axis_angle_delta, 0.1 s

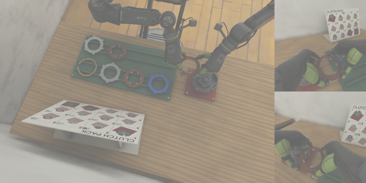R 458 177 98, 1 52 -85, 100 2 2, 60, tips 14 -5 125, 14 95 127, 6 44 66, -10 41 59, -22 41 54. L 456 237 100, 2 -55 -83, -100 0 -2, 55, tips 14 1 124, 14 -94 126, 6 -44 67, -10 -42 59, -22 -40 54. Base. Camera 873 87 881, -29 -11 -95, -25 97 -3

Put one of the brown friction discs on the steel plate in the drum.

right position: 1.8 4.4 0.2; rotation: -0.03 -0.10 0.99 4.5; gripper: 4.4; thumb: 0.2 0.3 0.0; index: 0.1 0.1 -0.1; middle: 0.0 0.0 0.0; ring: -0.1 0.0 0.0; little: 0.1 -0.1 0.1
left position: 1.4 4.2 0.1; rotation: -0.01 0.01 1.00 4.5; gripper: 4.0; thumb: 0.2 -0.5 0.1; index: 0.1 0.3 0.0; middle: 0.0 0.0 0.0; ring: 0.0 0.0 0.0; little: 0.1 0.0 0.0
base: 0.0 0.0 0.0
